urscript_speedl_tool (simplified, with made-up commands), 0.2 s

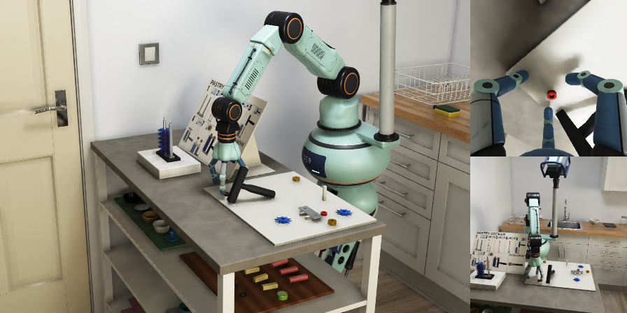R -20 820 2051, 0 100 0, 78 0 -63, 78, tips 0 -44 146, 33 19 141, -51 29 147. Base. Camera 1717, 0 33 94, 100 -1 0

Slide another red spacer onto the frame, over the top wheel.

speedl(in_tool([-0.053, 0.054, 0.009, 0.00, 0.00, 0.57]), a=5)
rq_move(138)
set_thumb([0.000, 0.038, -0.040])
set_index([-0.028, -0.015, -0.012])
set_middle([0.000, 0.000, 0.000])
set_base([0.000, 0.000, 0.00])
